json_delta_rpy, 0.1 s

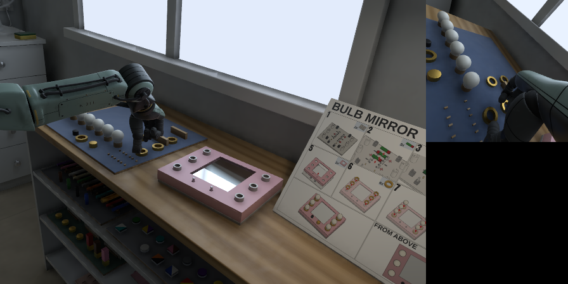R 548 23 32, 1 1 -100, 82 57 2, 27, tips 22 24 129, 22 89 130, 8 52 90, -13 48 80. Base. Camera -21 -716 498, 69 58 -43, 67 -74 9

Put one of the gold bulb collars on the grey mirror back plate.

{"arm": {"position": {"x": -0.2, "y": 0.5, "z": -7.7}}}
